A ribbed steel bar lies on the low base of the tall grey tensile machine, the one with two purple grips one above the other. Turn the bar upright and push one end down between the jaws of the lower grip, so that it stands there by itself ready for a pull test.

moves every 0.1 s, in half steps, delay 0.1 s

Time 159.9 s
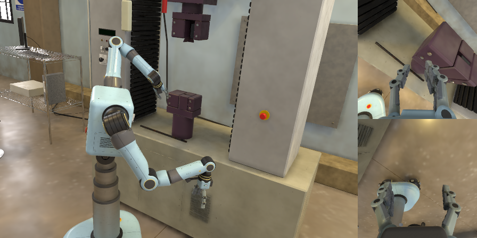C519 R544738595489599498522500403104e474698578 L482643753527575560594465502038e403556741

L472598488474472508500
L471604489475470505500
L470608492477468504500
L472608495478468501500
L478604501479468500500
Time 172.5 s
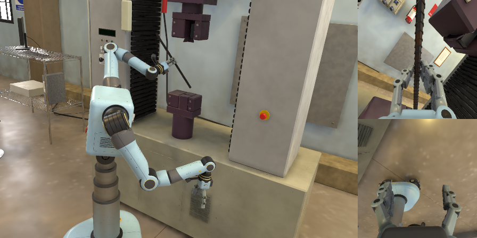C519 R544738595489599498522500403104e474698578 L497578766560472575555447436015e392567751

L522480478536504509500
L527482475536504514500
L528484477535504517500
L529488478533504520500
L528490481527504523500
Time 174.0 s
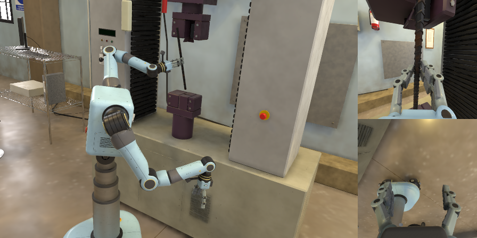C519 R544738595489599498522500403104e474698578 L510575758581474552555505417015e390573755

hold
hold
L499494498
L496494498
L496494498
hold
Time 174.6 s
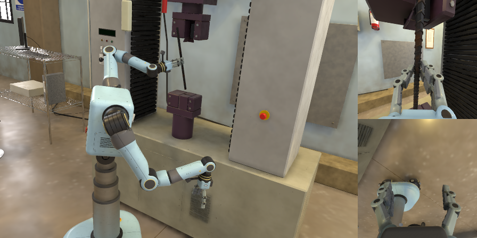C519 R544738595489599498522500403104e474698578 L509575757581474552555505417015e390573755

hold
hold
L501514502
L502532503
L503536505501500502500
L501524502
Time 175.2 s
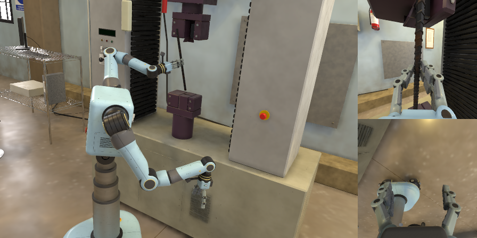C519 R544738595489599498522500403104e474698578 L510578758581473552555505417015e391577758

L498512497
L498508497
L498506497
L495502496
L492500493
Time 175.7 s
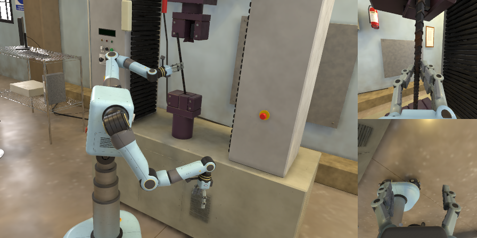C519 R544738595489599498522500403104e474698578 L510583758581474552555506417015e392583762

hold
L504500500500500504500
L515500503499500510500
L531498505496500516500
L541498511494500522500
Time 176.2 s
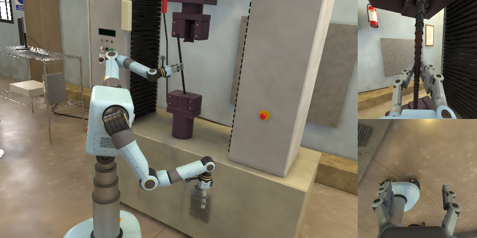C519 R544738595489599498522500403104e474698578 L511584758583478552554508416015e393575757

L540500516490498519500
L528502521487498514500
L514504517
hold
hold
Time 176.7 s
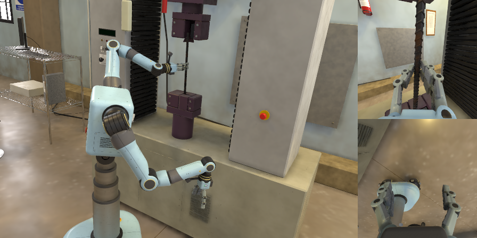C519 R544738595489599498522500403104e474698578 L519584762584493554554508416015e397562748

hold
L501508513494500501500
L502518524487500501500
L503530526487500501500
L501538518491500501500
